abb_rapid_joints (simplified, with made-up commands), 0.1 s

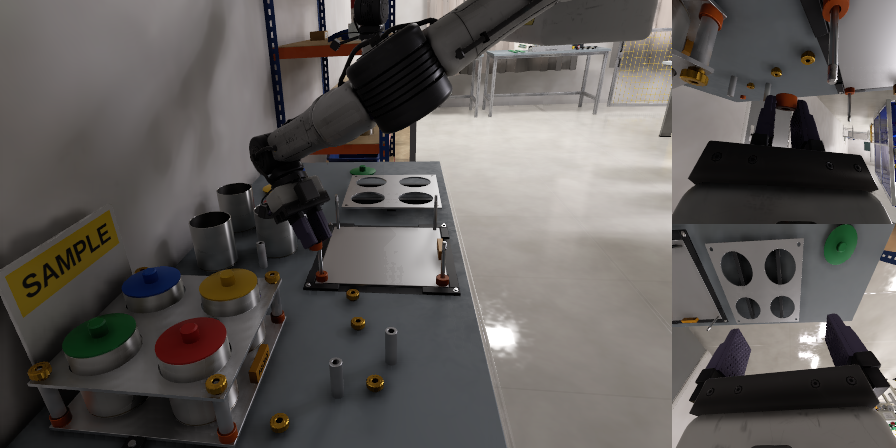R joints -42 119 15 137 82 -54 64, 331 -337 325, 0 0 -100, 0 -100 0, 94. L joints 62 24 -96 73 72 -104 4, 478 221 127, -39 46 -80, -76 -65 0, 22. Torso joints 537. Base. Camera 421 908 471, 3 -91 -42, -100 0 -5
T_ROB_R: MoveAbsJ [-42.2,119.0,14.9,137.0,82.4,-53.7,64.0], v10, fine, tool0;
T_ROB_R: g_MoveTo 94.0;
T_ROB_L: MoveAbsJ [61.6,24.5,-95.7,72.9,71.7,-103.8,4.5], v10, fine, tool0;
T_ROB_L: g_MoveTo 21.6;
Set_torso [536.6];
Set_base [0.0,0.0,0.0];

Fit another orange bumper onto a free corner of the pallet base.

T_ROB_R: MoveAbsJ [-42.2,119.0,14.9,137.0,82.3,-53.7,64.1], v10, fine, tool0;
T_ROB_L: MoveAbsJ [65.5,24.3,-101.2,82.6,83.2,-102.1,21.4], v400, fine, tool0;
T_ROB_L: g_MoveTo 13.7;
